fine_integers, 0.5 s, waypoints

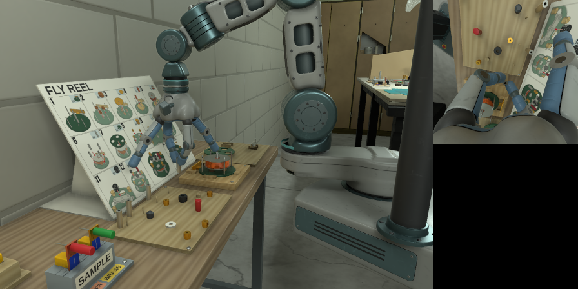R 412 306 92, 0 0 -100, 100 -4 0, 6, tips 0 -13 158, 115 0 145, 0 12 158, -112 0 147. Base. Camera -233 713 317, 75 -62 -25, -64 -77 -1
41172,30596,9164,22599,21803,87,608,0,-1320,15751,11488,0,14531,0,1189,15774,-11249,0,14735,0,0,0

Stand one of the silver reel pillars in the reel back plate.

45322,21323,11685,23781,20524,4,0,0,-886,15561,10787,0,15013,0,537,15470,-10767,0,15024,4,0,4
